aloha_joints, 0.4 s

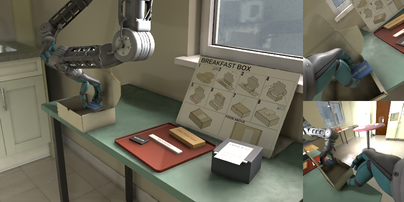R joints -61 48 17 105 118 -60 -61, 138 -339 1004, -38 58 -72, 83 56 1, 37, tips 15 21 125, 24 72 125, 6 72 125, -10 40 66. L joints 3 10 -68 90 43 -92 -106, 96 -39 898, -1 -1 -100, 99 15 -1, 40, tips 15 -15 124, 21 -71 126, 4 -71 126, -13 -66 121. Torso joints 624. Base. Camera 507 1123 1330, -48 -81 -33, -86 51 0
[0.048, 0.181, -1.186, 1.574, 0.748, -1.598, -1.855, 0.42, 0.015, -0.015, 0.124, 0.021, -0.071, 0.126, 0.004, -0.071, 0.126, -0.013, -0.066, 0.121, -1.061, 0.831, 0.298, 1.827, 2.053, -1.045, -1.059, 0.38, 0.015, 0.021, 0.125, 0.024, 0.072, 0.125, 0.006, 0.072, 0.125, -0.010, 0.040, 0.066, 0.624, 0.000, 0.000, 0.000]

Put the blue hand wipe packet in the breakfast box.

[0.072, 0.042, -1.201, 1.261, 0.726, -1.453, -1.962, 0.27, 0.015, -0.026, 0.123, 0.021, -0.065, 0.124, 0.004, -0.068, 0.124, -0.012, -0.065, 0.121, -1.063, 0.832, 0.300, 1.829, 2.054, -1.045, -1.057, 0.38, 0.015, 0.021, 0.125, 0.024, 0.073, 0.125, 0.006, 0.073, 0.125, -0.010, 0.040, 0.066, 0.623, 0.000, 0.000, 0.000]
